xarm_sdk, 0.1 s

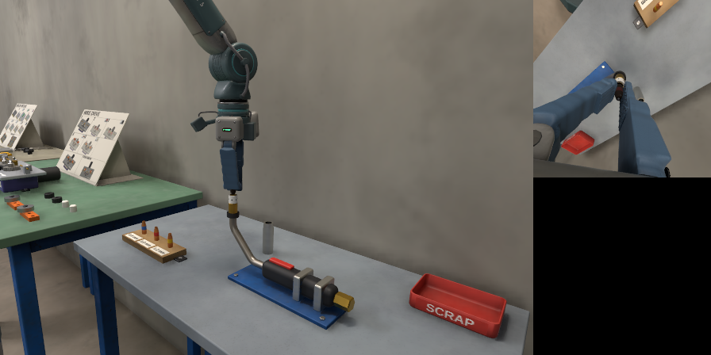R 585 -88 188, 1 0 -100, 79 62 1, 10. Camera 130 -625 369, 70 68 -22, 70 -71 2
arm.set_servo_cartesian([585.4, -87.6, 188.1, 179.5, 0.6, 128.0])
arm.set_gripper_position(96)

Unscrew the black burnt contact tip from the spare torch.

arm.set_servo_cartesian([581.4, -84.8, 188.7, 179.9, 0.3, 159.0])
arm.set_gripper_position(0)
